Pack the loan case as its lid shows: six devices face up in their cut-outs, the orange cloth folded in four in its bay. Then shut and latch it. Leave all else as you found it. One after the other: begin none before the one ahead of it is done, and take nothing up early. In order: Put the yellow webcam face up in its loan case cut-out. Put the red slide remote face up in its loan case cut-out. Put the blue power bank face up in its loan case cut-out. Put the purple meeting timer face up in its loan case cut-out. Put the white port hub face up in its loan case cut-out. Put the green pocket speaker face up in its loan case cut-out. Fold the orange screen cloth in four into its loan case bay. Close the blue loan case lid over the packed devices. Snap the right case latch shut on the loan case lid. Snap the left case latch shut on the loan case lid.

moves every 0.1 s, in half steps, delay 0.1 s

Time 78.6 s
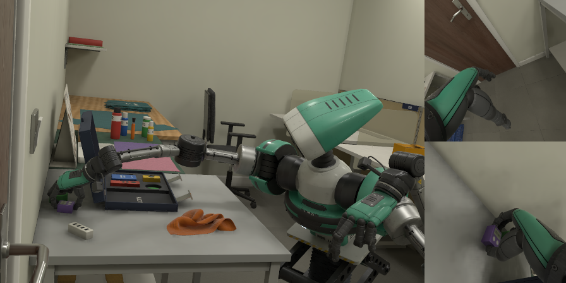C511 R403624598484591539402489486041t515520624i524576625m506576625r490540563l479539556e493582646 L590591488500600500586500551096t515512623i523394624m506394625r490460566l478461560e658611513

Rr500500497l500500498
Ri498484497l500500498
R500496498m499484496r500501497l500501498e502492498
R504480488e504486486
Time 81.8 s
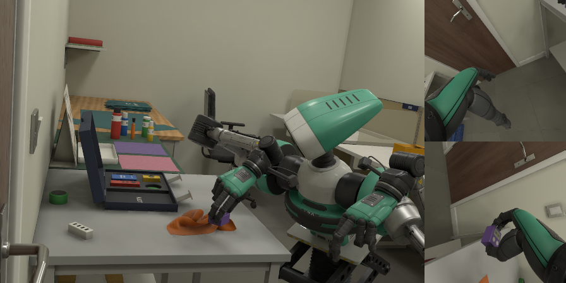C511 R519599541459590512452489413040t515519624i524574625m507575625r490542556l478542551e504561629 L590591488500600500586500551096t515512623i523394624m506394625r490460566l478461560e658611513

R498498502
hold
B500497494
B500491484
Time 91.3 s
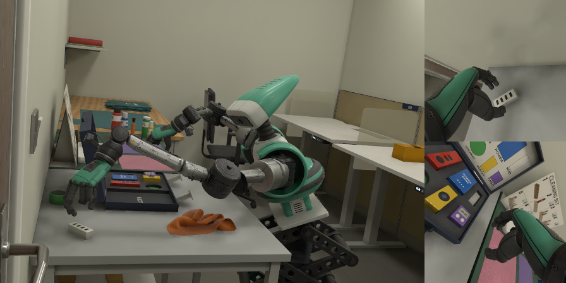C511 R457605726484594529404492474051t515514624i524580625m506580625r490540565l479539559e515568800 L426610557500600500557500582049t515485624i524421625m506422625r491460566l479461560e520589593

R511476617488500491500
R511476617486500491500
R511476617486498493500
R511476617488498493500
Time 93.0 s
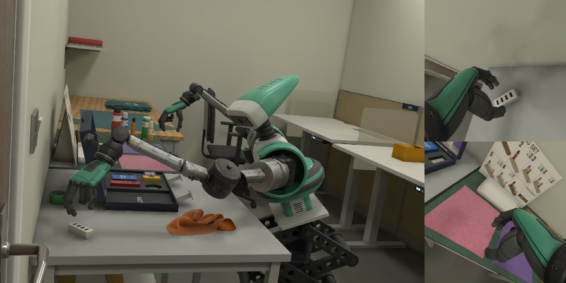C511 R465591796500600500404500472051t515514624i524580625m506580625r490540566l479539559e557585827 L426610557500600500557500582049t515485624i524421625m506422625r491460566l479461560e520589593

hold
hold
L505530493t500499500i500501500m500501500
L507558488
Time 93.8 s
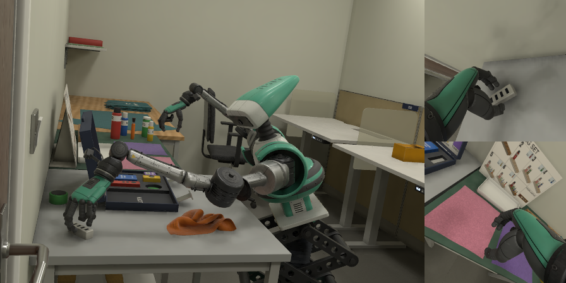C511 R465591796500600500404500472051t515514624i524580625m506580625r490540566l479539559e556585827 L427622555500600500557500582041t515480624i524424625m506425625r490460566l479461559e523594590

Lt500498500i500502500m500501500r501500500l500500501
Li500501500m500501500r500500501l500500501
Lt499499501i501505501m500505501
Lt500491500i500511500m500511500
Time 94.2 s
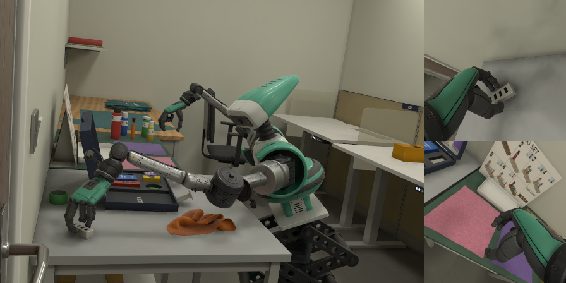C511 R465591796500600500404500472051t515514624i524580625m506580625r490540566l479539559e557585827 L427622555500600500557500582034t515477624i523428625m506428625r490460566l479461560e523595590

Lt500489500i500512500m500512500
Lt500498499i500502499m500501499
Lt501487496i499505498m500504497r500500498l501500498
Lt503475491i498510496m500509495r500500497
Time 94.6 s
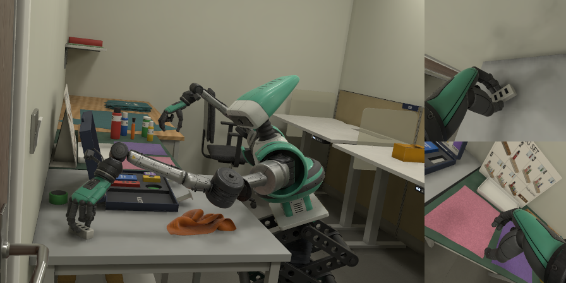C511 R465591796500600500404500472051t515514624i524580625m506580625r490540566l479539559e557585827 L427622555500600500557500582023t515473625i524435626m506435625r490460566l478461560e523595590

Lt503471488i498514495m499513494r500500497l501500497
Lt503472489r500500497
Lt503472489i498516495m499515494r500500497l501500497
Lr500500497
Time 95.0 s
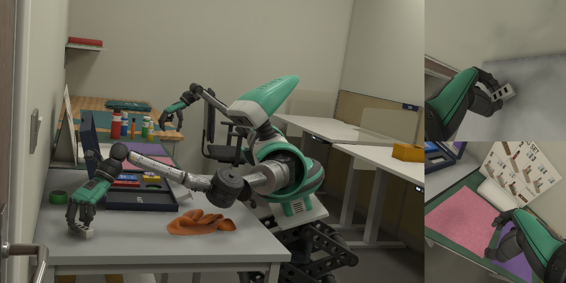C511 R465591796500600500404500472051t515514624i524580625m506580625r490540566l479539559e557585827 L427622555500600500557500582020t515470624i524435625m506435625r490460562l479461556e523595590

Lr500500497l500500498
Lm500514494r500499497l500500498
L500494500
L501470504r500499498l500499498
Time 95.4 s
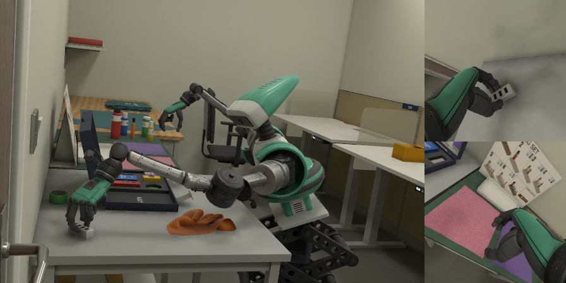C511 R465591796500600500404500472051t515514624i524580625m506580625r490540566l479539559e557585827 L427622555500600500557500582020t515470624i524435625m506435625r490460559l479461553e523595590

L502442513500502500500
L509428539499512502500
L516432567499524502500r500499499l500499499
L527452591499538502500e539502467
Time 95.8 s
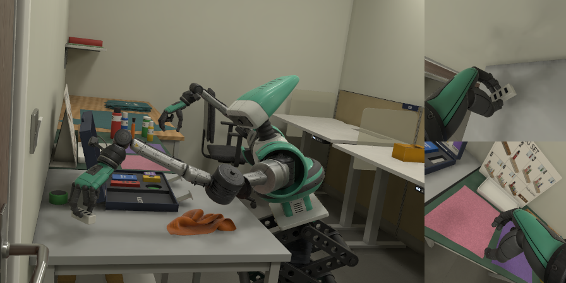C511 R465591796500600500404500472051t515514624i524580625m506580625r490540566l479539559e557585826 L428611560499600500561501579020t515470624i524435625m507435625r490459557l478460552e523592590

L533472608499550502500e547508464
L539482616499556502500r499499499l500499499e546510466
L537482620499556502500e537506475
L537484620499556502500
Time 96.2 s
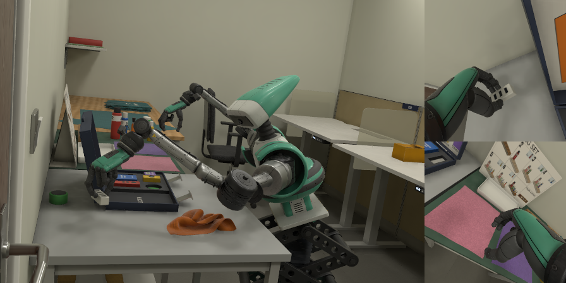C511 R465591796500600500404500472051t515514624i524580625m506580625r490540566l479539559e557585827 L434605582497600499585503553020t515470624i524436625m507435625r490458556l478458551e531593583

L536484619501558503500
L534486617502558501500
L531488615502558501500
L524490615501558503500
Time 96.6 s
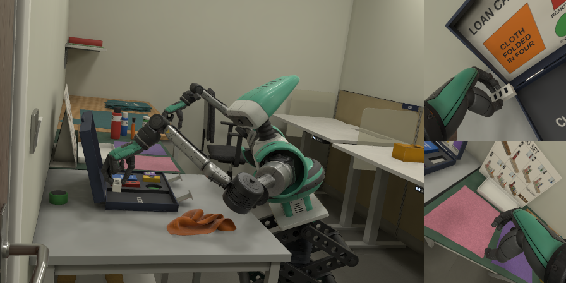C511 R465591796500600500404500472051t515514624i524580625m506580625r490540566l479539559e556585827 L441602607495600499599505516020t515470624i524436625m507435625r490458556l478458551e536594580

L518494615501558503500
L512494615501556503500e472504518
L507498615500556500500e464502523
L502502618500556500500
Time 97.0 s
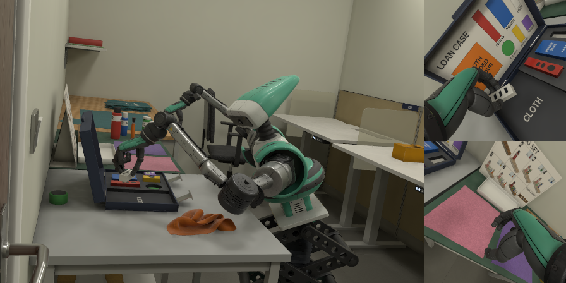C511 R465591796500600500404500472051t515514624i524580625m506580625r490540566l479539559e556585827 L444601630494600501597507476020t515470624i524436625m507435625r490458556l478458551e533596582

L494506621499556497500
L486508622499556497500
L479510622499556497500
L472514620499556497500
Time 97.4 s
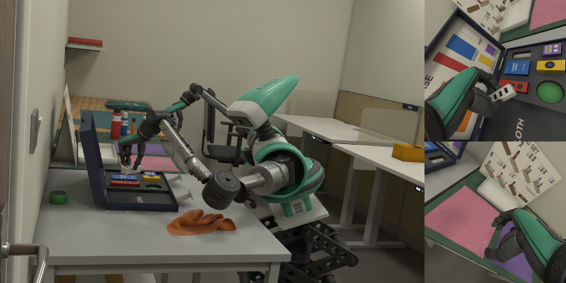C511 R465591796500600500404500472051t515514624i524580625m506580625r490540566l479539559e556585827 L442602655496600502579504439020t515470624i524436625m507435625r490458556l478458551e521597592

L466520617499554497500
L464522617499554497500e441490598
L462520616498554499500e448480609
L463518614498554499500
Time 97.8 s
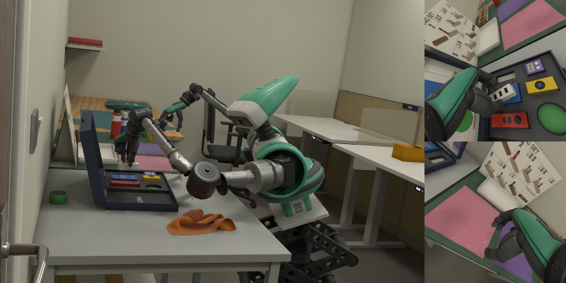C511 R465591796500600500404500472051t515514624i524580625m506580625r490540566l479539559e556585827 L435607680499600501550501413020t515470624i524436625m507435625r490458556l478458551e507597611

L466518607498550499500
L479514569500534500500
L490506526t504471489r500499500
hold
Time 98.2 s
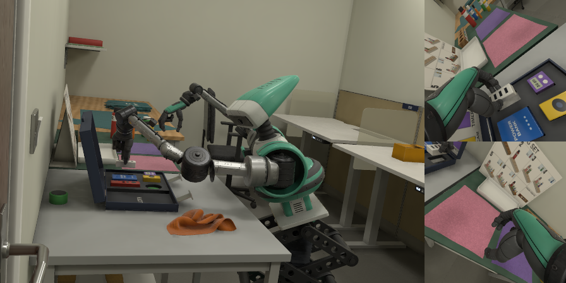C511 R465592796500600500404500472051t515514624i524580625m506580625r490540566l479539559e557585827 L429610698501600500522500402020t515470624i524436625m507435625r490458556l478458551e499591635

L499496496
R499498496499498502500t500498500i500502500m500502500 L500500500498498499500
R481490465495496507500 L496516499491496490500
R460480428493494512500i500502500 L492534497482494479500
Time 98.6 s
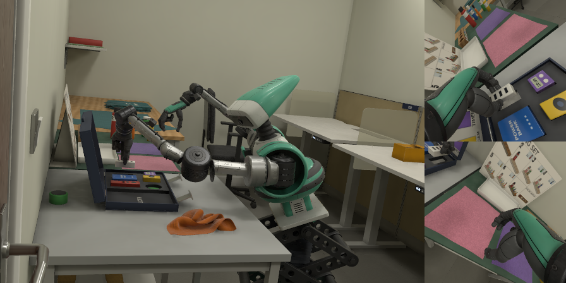C511 R464591795499600500404499471053t515513624i524581625m506581625r490540566l479539559e557585826 L429610698501600499523499403020t515470624i524435625m507435625r490457556l478458551e499590636

R447476404492492516500t500499500 L493536495483494481500
R446474402491492518500 L496526499
R448472403491492520500 L497514501
R448472403491492520500 L495510502501500503500
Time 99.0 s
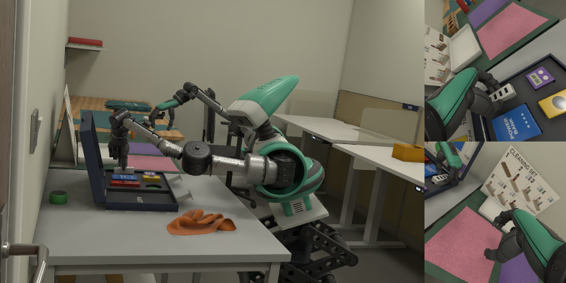C511 R453586776488599494407487466055t515512624i524582625m507582625r490540566l479539559e547582824 L428617697511599491525488404020t515470624i524435625m507435625r490457556l478458551e499587645

R445474404491492520500e448484479 L498508499509500512500
R445474404489494519500e448480473 L502510494515500523500
R446474402491494520500 L505514491512500519500
R448474403491492520500 L506514496t503476492i498513496m499511496
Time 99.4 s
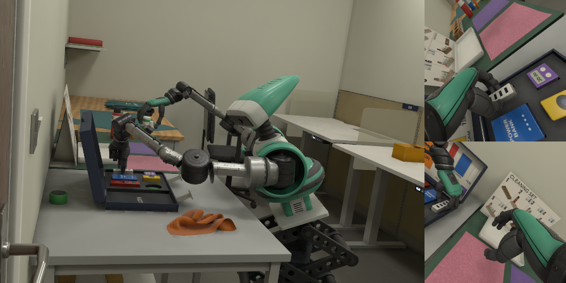C511 R441580756475596487411472463055t515512624i524582625m507582625r490540566l479539559e536579819 L428619697501600497526497403020t516470624i524435625m507435625r490457556l478458551e499593638

R447476406491492520500 L502512501502500501500t501491498i499505499m499504499
R445476406489492519500 Lt500501500i500499500m500499500
R445476404491492520500e447486453
R446474404491492520500 Lt500501500i500498500m500497500
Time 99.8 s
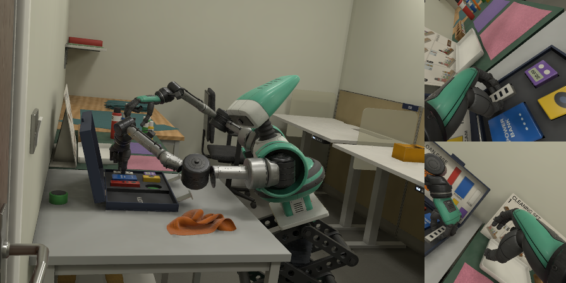C511 R429575735464591479419458460055t515512624i524582625m507582625r490540566l479539559e524576810 L428621697500600498526499403023t516473624i524435626m507435625r490457556l478458551e500596634

R445474404491494520500 Lt500501500i500497500m500497500
R445474404491494520500 Lt500502500i500496500m500495501
R445476406491492520500 Lt500502499m500494501
R445474406489492519500e454492428 L502496501
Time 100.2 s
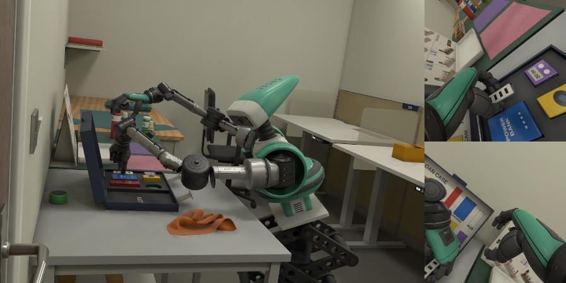C511 R417570715453584472427445459055t515512624i524582625m507582625r490540566l479539559e512574798 L428621697500600498526499403028t516475624i524431626m507434624r490457556l478458551e500597634

R443476405489494519500e458492423 L503470499t500506500i500494500m500487501r500500503l500501501
R445476410491494520500 L503442492t500512501i500489500m500480501r500500504l501502505
R464484440495496513500 L512434462499496504500t500516501i499485500m500481500r500502507l501502504e503472467
L523446425495492509500t500517500i499484500m500485500r500502504l501501505e516488425
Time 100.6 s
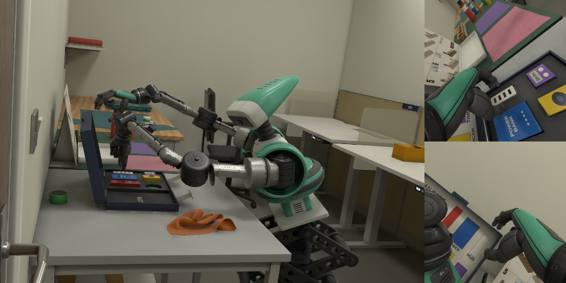C511 R406565695445575464437434459055t515512624i524582625m507582625r490540566l479539559e503573782 L428613696500600498526499403050t515484625i524422626m507417626r490457559l478460554e499594634

R498496499 L531466396493486512500t500514500i500487500m500491500r500501502l500501504e529508396
L534484387490484516500m500496500r500500502l500501504e540518389
L534496383490484516500r500500502l500500502e550520391
L535494381490484516500r500500502l501500501
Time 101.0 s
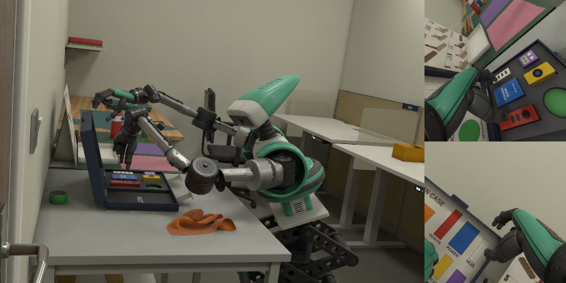C511 R405564694444575463438433459055t515512624i524582625m507582625r490540566l479539559e502573779 L434607674490599492535496406079t515500625i524407626m507406625r490459564l478461559e505594615

L536492381490484516500l501500501
L536492381490484516500r500501501
R502498501 L536494383490484516500
L536494383490484516500r500501501
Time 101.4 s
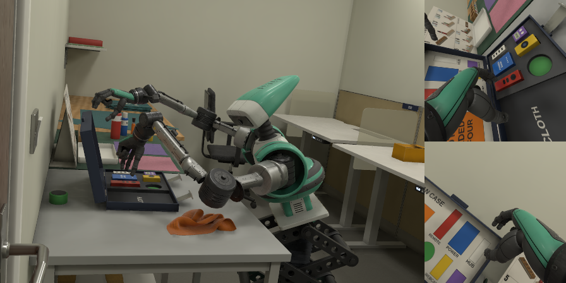C511 R405564694444574463438433459055t515512624i524582625m507582625r490540566l479539559e502573779 L441606650480597484546495411080t515501625i524406626m507405625r490459565l479461560e518597595

L536494383490484516500e587492429
L533494384489484517500e593486436
L533494384491484518500
L535492385492484516500
